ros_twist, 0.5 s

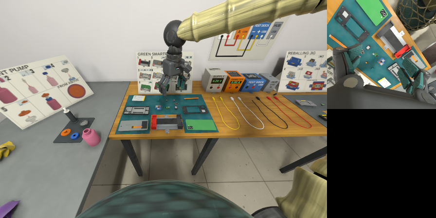R 603 -73 1016, 0 0 -100, -49 87 0, 101. Head -3 43. Camera 133 -5 1320, 73 -4 -68, -5 -100 0

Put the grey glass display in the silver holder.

twist: {linear: {x: -0.079, y: 0.054, z: -0.186}, angular: {x: 0.00, y: -0.01, z: 1.56}}
gripper: {position: 0.090}
head: {pan: 0.00, tilt: 0.00}
